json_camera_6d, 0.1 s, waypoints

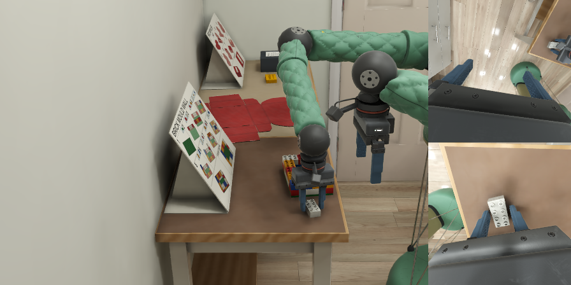R 282 181 1601, 5 90 43, -99 12 -12, 43. L 333 47 1203, 6 90 43, -1 -43 90, 110. Camera 894, -6 -90 -43
{"right": {"position": [0.282, 0.181, 1.601], "rotation": [0.162, 0.421, -0.892, -0.985, 0.118, -0.123], "gripper": 0.043}, "left": {"position": [0.333, 0.047, 1.203], "rotation": [-0.998, 0.060, 0.017, -0.011, -0.433, 0.901], "gripper": 0.110}}

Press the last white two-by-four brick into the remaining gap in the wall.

{"right": {"position": [0.282, 0.180, 1.601], "rotation": [0.161, 0.421, -0.892, -0.985, 0.118, -0.122], "gripper": 0.005}, "left": {"position": [0.333, 0.048, 1.203], "rotation": [-0.998, 0.059, 0.017, -0.010, -0.432, 0.902], "gripper": 0.110}}
